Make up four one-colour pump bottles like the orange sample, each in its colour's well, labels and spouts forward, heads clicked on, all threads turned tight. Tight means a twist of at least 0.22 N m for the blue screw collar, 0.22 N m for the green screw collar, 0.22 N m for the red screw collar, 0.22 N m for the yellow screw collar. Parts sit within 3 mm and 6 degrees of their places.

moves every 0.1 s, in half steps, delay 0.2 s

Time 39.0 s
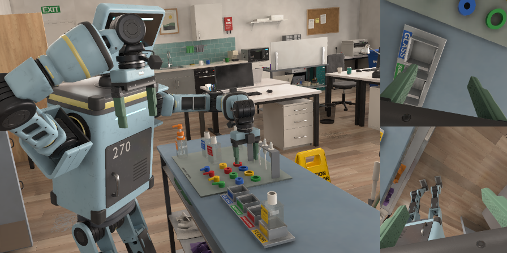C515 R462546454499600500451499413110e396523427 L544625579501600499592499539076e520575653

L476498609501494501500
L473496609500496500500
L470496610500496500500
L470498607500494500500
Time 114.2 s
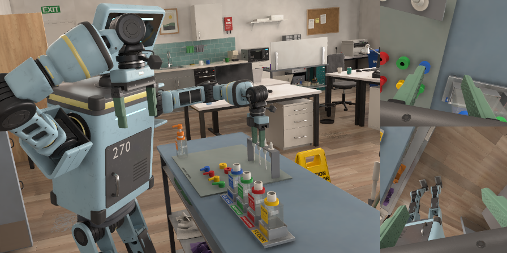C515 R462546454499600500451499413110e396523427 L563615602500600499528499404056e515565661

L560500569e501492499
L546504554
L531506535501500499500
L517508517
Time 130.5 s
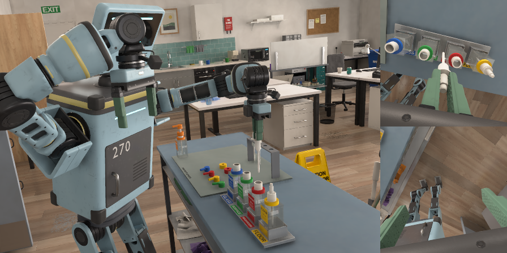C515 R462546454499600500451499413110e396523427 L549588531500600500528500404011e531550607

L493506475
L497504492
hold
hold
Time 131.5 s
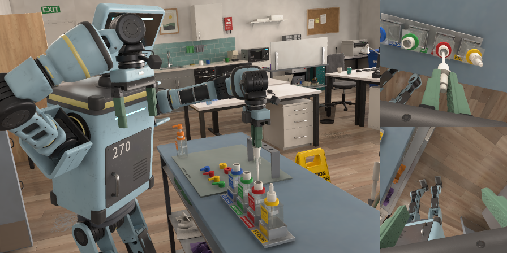C515 R461546454499600500451499413110e396523427 L546592521500600500528500404011e530550596

L500594503
L500588500
L499566499
L497544500
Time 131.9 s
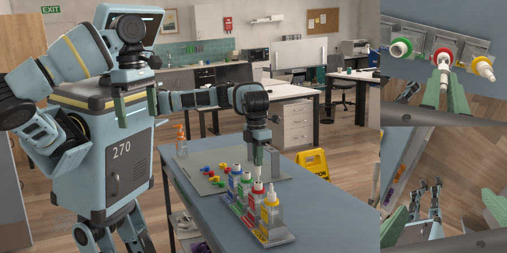C515 R462546454499600500451499413110e396523427 L546609522500600500528500404011e531559597

L500534500
L500534500
L500526500
L500518500
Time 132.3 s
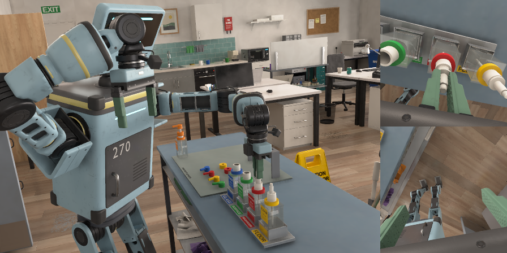C515 R461546454499600500451499413110e396523427 L546620521500600500528500404011e532564597

L500510500
hold
hold
hold
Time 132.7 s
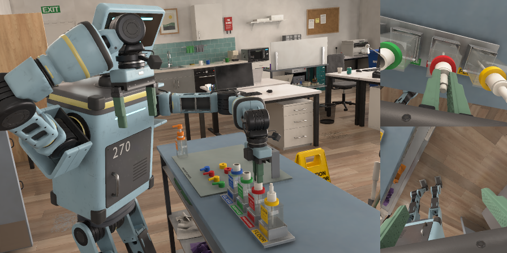C515 R461546454499600500451499413110e396523427 L546622521500600500528500404011e531566597

hold
L500500500
hold
hold
hold
L500500500500500500517
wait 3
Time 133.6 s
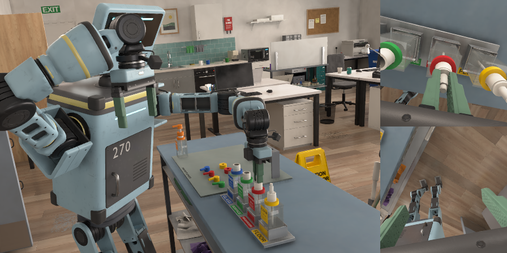C515 R462546454499600500451499413110e396523427 L546622521500600500528500404011e531566597

L500496500
L500484500
L502468504
L504450517
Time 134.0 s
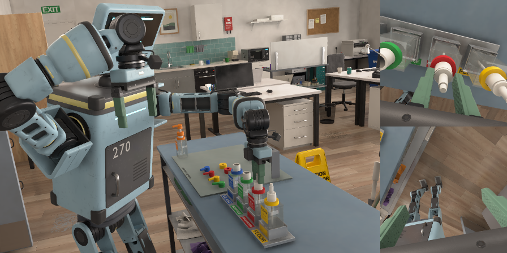C515 R462546454499600500451499413110e396523427 L546622521500600500528500404028e531566597

L509446538
L514460569
L519482594
L522494605
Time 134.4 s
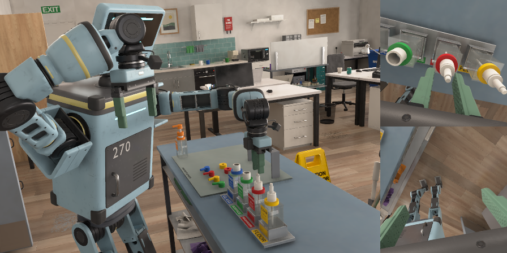C515 R461546454499600500451499413110e396523427 L547613525500600500528500404028e532562601

L521498604
L519500602
L519502602
L521504604
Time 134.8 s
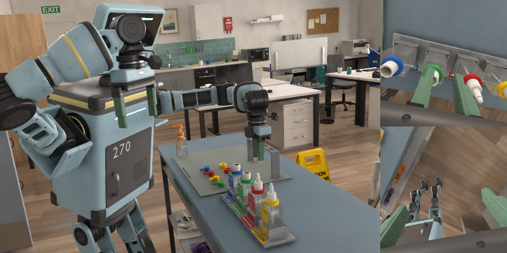C515 R462546454499600500451499413110e396523427 L552610547500600500528499404028e531561621

L521504604
L521504604e468496579
L522504602
L520502601
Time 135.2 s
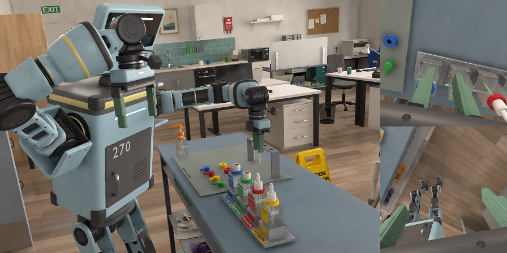C515 R462546454499600500451499413110e396523427 L556611570500600500528500404028e526563641

L519504602
L521504604
L522504602
L522502602
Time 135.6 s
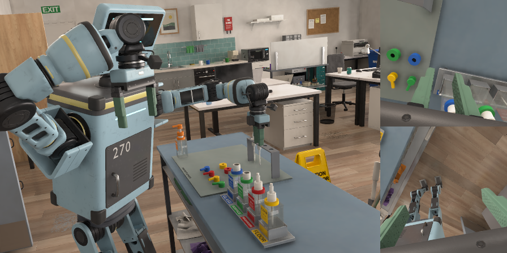C515 R461546454499600500451499413110e396523427 L561612592500600500528500404028e518563656

L522504602
L520504601
L519506602
L521506604
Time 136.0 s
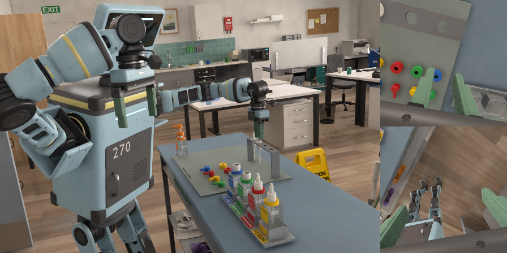C515 R462546454499600500451499413110e396523427 L565612615500600500528500404028e509564667

L522506599
L518508591
L515508574
L510508552
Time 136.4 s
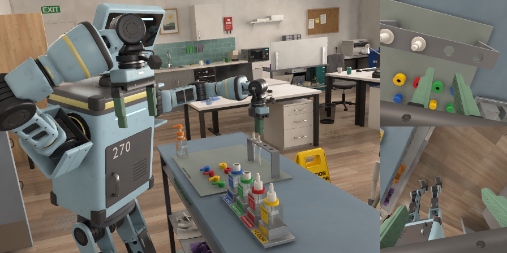C515 R462546454499600500451499413110e396523427 L570614637500600500528500404028e502564674

L506508527
L502504510
hold
L500500500
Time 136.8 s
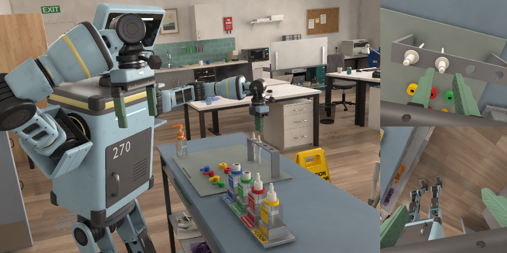C515 R462546454499600500451499413110e396523427 L572615649500600500528500404028e500564676

hold
hold
L499512499
L496526499
L497542500
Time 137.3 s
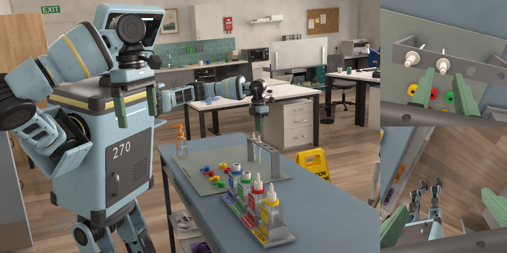C515 R462546454499600500451499413110e396523427 L572616649500600500528500404028e500564676

L499552501500502500500
L500548500
L500534500
L500516500
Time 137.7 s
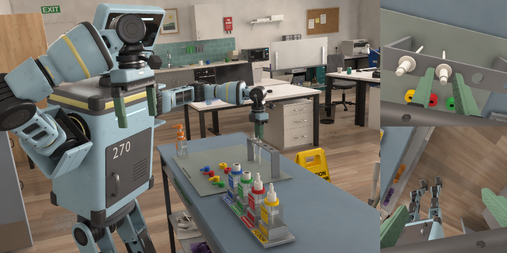C515 R462546454499600500451499413110e396523427 L572625650500600500527500404028e499565676

hold
hold
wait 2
L500500500500500500472
hold
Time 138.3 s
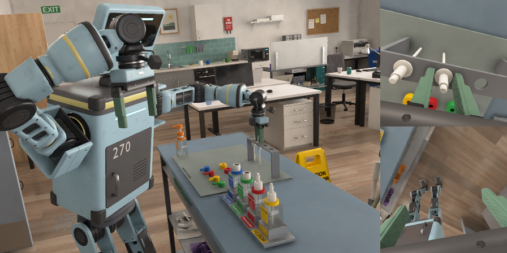C515 R462546454499600500451499413110e396523427 L572629650500600500527500404028e500566676

hold
hold
hold
hold
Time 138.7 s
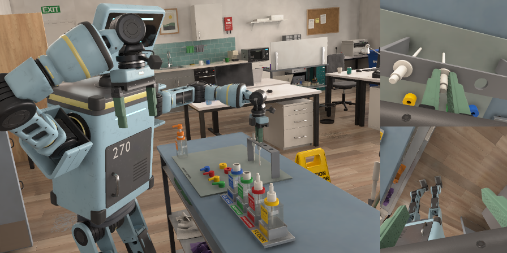C515 R462546454499600500451499413110e396523427 L572629649500600500527500404011e500566676

L500494500
L500482500
L500460500500502500500
L500434500
L500412500
L500400500
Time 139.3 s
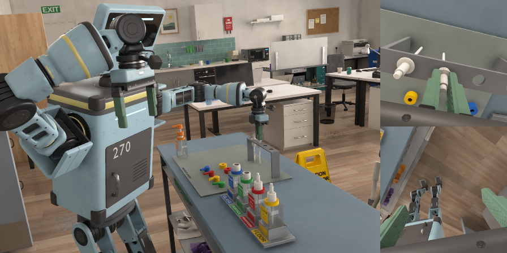C515 R462546454499600500451499413110e396523427 L572624649500600500526500404011e499565676

L499400492
L496406478e516482488
L489426453e518482486
L477454424
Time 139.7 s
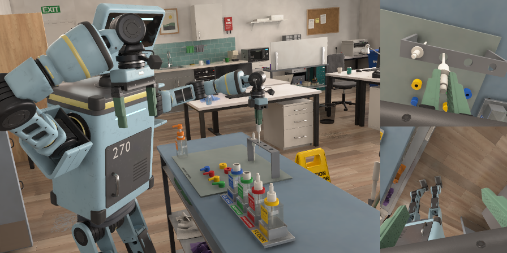C515 R461546454499600500451499413110e396523427 L571604649500600500526500403011e500563675

L470482404501500501500
L470488398
L468492397
L468494400
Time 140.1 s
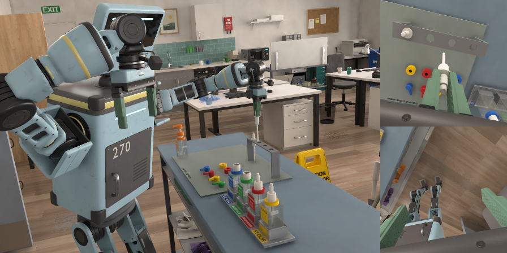C515 R462546454499600500451499413110e396523427 L567592634500600501526501404011e504560672

L470496398
L468496397e534488461
L468496397e536486457
L470496398
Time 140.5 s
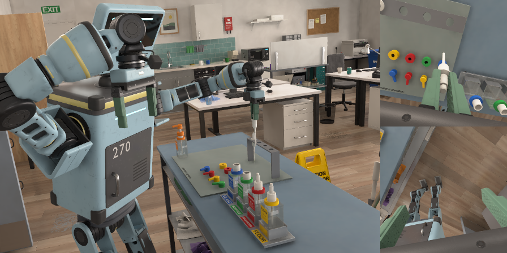C515 R462546454499600500451499413110e396523427 L560591612500600501526501404011e510559665

L470498398500498500500
L468494400
L468496400
L470496398
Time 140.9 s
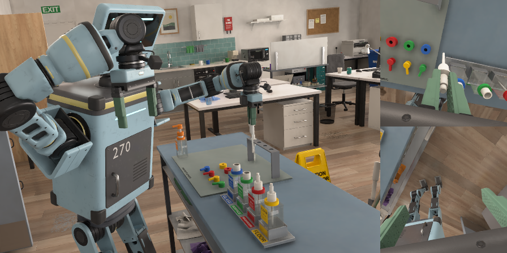C515 R462546454499600500451499413110e396523427 L553590589500600501527501404011e519557654

L470496398e531484423
L468498397e526482419
L471498403e522486421
L473502412
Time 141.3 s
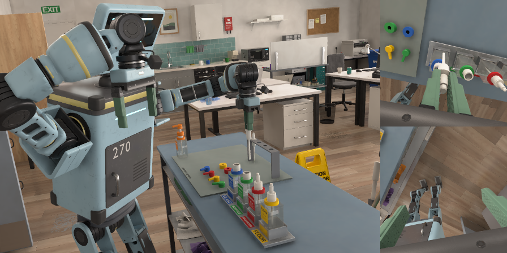C515 R462546454499600500451499413110e396523427 L546589567500600501527501404011e527555638

L479504430
L486506453
L493506478
L497504492
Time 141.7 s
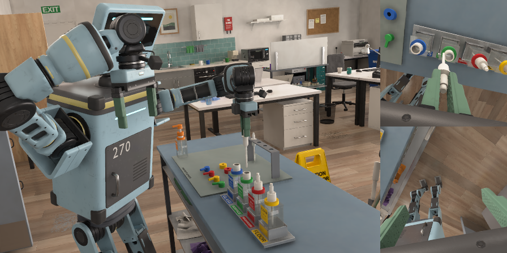C515 R462546454499600500451499413110e396523427 L540589548500600501527501404011e531552622

hold
hold
hold
hold
